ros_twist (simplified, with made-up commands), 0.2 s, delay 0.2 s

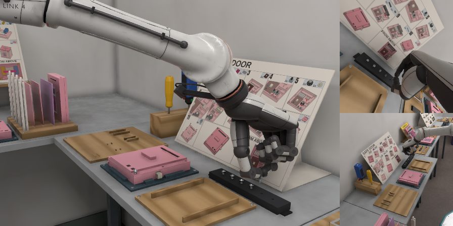R 187 -726 42, -18 -12 -98, 55 -84 0, 0, tips 24 55 155, 26 77 157, 9 62 100, -14 58 89, -30 56 80. Base. Camera -509 -517 362, 97 -2 -25, -2 -100 1

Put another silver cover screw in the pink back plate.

twist: {linear: {x: 0.173, y: 0.157, z: 0.010}, angular: {x: 0.00, y: 0.00, z: 0.00}}
gripper: {position: 0.000}
thumb: {thumb_x: 0.000, thumb_y: 0.000, thumb_z: 0.000}
index: {index_x: 0.000, index_y: 0.000, index_z: 0.000}
middle: {middle_x: 0.000, middle_y: 0.000, middle_z: 0.000}
ring: {ring_x: 0.000, ring_y: 0.000, ring_z: 0.000}
little: {little_x: 0.000, little_y: 0.000, little_z: 0.000}
cmd_vel: {linear: {x: 0.000, y: 0.000}, angular: {z: 0.00}}
